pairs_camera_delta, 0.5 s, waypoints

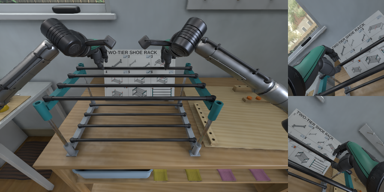R 89 -135 497, 1 47 88, 0 -88 47, 22, tips 15 28 125, 24 66 126, 7 65 125, -10 41 63, -22 40 56. L -171 -135 498, 0 47 89, -1 89 -47, 24, tips 15 -28 124, 24 -67 125, 7 -66 125, -10 -40 63, -21 -39 56. Base. Head 0 27. Camera 468, 0 -80 -60

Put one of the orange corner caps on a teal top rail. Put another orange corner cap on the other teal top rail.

R: position x=+61 y=+9 z=-78 rotation rx=-7.1 ry=-11.9 rz=-9.1 grip=+1 thumb thumb_x=+0 thumb_y=+0 thumb_z=+0 index index_x=-1 index_y=+1 index_z=+0 middle middle_x=+0 middle_y=-1 middle_z=+0 ring ring_x=+0 ring_y=+0 ring_z=+2 little little_x=+1 little_y=-1 little_z=+4 | L: position x=+21 y=+8 z=-79 rotation rx=-7.2 ry=+11.1 rz=+9.4 thumb thumb_x=+0 thumb_y=+0 thumb_z=+0 index index_x=+0 index_y=+1 index_z=+0 middle middle_x=+0 middle_y=+0 middle_z=+0 ring ring_x=+0 ring_y=+0 ring_z=+2 little little_x=+0 little_y=+0 little_z=+4
